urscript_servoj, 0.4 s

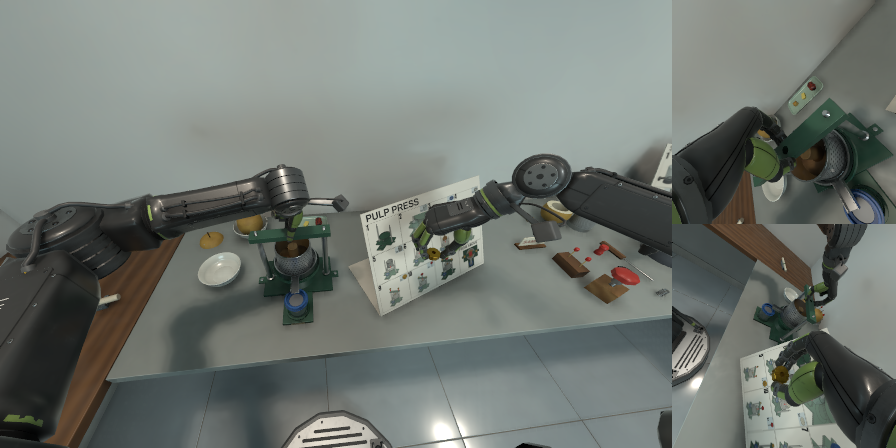R joints 97 74 -92 113 116 -63 -41, 403 -247 244, 2 0 -100, 26 97 1, 23, tips 15 26 124, 24 63 125, 7 64 125, -10 43 56, -22 42 51. L joints 87 24 -87 100 50 -94 70, 530 75 209, -2 22 -98, -100 0 2, 25, tips 15 -26 124, 16 -66 125, 5 -66 125, -10 -43 56, -22 -42 51. Torso joints 448. Base. Camera 107 -9 623, 73 -6 -68, -8 -100 0
servoj([1.6936, 1.2971, -1.6003, 1.9794, 2.0274, -1.1061, -0.7159]) # right
rq_move(195) # right
set_thumb([0.015, 0.026, 0.124]) # right
set_index([0.024, 0.063, 0.125]) # right
set_middle([0.007, 0.064, 0.125]) # right
set_ring([-0.010, 0.043, 0.056]) # right
set_little([-0.022, 0.042, 0.051]) # right
servoj([1.5251, 0.4127, -1.5135, 1.7481, 0.8772, -1.6386, 1.2241]) # left
rq_move(189) # left
set_thumb([0.015, -0.026, 0.124]) # left
set_index([0.016, -0.066, 0.125]) # left
set_middle([0.005, -0.066, 0.125]) # left
set_ring([-0.010, -0.043, 0.056]) # left
set_little([-0.022, -0.042, 0.051]) # left
set_torso([0.448])
set_base([0.000, 0.000, 0.0000])

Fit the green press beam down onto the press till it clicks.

servoj([1.6924, 1.2971, -1.6008, 1.9792, 2.0269, -1.1051, -0.7167]) # right
rq_move(235) # right
set_thumb([0.015, 0.038, 0.121]) # right
set_index([0.023, 0.057, 0.124]) # right
set_middle([0.006, 0.055, 0.121]) # right
set_little([-0.021, 0.041, 0.051]) # right
servoj([1.5204, 0.4113, -1.5158, 1.7446, 0.8723, -1.6369, 1.2256]) # left
rq_move(229) # left
set_thumb([0.022, -0.078, 0.093]) # left
set_index([0.020, -0.038, 0.113]) # left
set_middle([0.005, -0.039, 0.111]) # left
set_little([-0.021, -0.042, 0.051]) # left
set_base([0.000, 0.000, 0.0001])
